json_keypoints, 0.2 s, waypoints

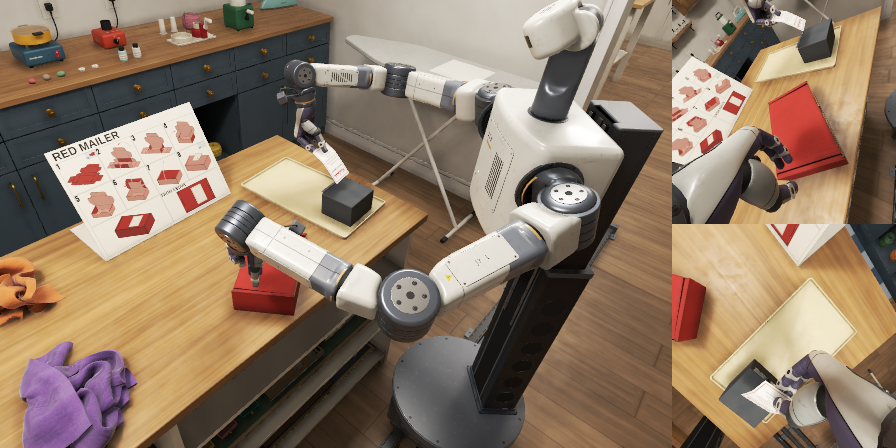R 506 -309 1006, -68 39 -62, 54 -30 -78, 0, tips 15 39 124, 23 50 125, 6 50 125, -10 43 56, -22 42 51. L 644 152 953, -2 13 -99, -15 98 13, 24, tips 15 -27 124, 24 -66 125, 6 -66 125, -10 -40 66, -21 -39 60. Base. Camera 512 856 1683, -4 -77 -63, -100 1 5
{"right": {"points": [587.9, -355.8, 1081.0, 500.8, -306.3, 1014.1, 511.7, -312.4, 998.5], "thumb": [15.1, 38.6, 123.7], "index": [23.3, 49.9, 124.7], "middle": [5.7, 50.5, 124.6], "ring": [-9.7, 43.3, 55.7], "little": [-21.8, 41.7, 51.3]}, "left": {"points": [646.5, 136.4, 1072.1, 640.6, 173.8, 956.2, 647.2, 131.0, 950.3], "thumb": [14.7, -27.2, 124.3], "index": [23.8, -66.0, 125.2], "middle": [6.2, -65.9, 125.2], "ring": [-10.0, -40.1, 65.8], "little": [-21.4, -39.2, 59.5]}, "base": [0.0, 0.0, 0.000]}

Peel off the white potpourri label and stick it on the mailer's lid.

{"right": {"points": [597.4, -323.7, 1089.0, 505.7, -290.9, 1018.2, 518.0, -295.1, 1003.1], "thumb": [16.1, 47.6, 120.7], "index": [22.1, 45.5, 122.9], "middle": [5.4, 47.0, 122.5], "ring": [-9.8, 43.6, 55.5], "little": [-21.3, 41.2, 51.7]}, "left": {"points": [647.0, 136.6, 1071.9, 641.1, 174.2, 956.0, 647.8, 131.0, 950.0], "thumb": [14.7, -26.9, 124.1], "index": [24.2, -66.2, 125.5], "middle": [6.2, -66.1, 125.3], "ring": [-9.7, -40.3, 65.2], "little": [-21.2, -39.2, 59.6]}, "base": [0.0, 0.1, 0.000]}
